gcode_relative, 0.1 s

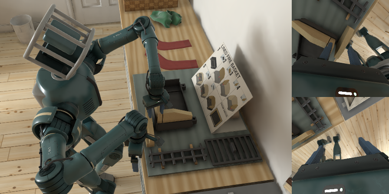R 372 -256 287, 0 -1 -100, 0 -100 1, 110. L 411 24 204, 0 0 -100, -85 -52 0, 50. Base. Camera 482 -799 1225, -9 67 -74, 99 13 -1

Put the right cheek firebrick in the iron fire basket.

T1 G91 G1 X-0.1 Y-0.5 Z-0.1
T2 G91 G1 X-5.3 Y-3.8 Z-4.7 A0.0 B0.0 C-4.2 S49.8
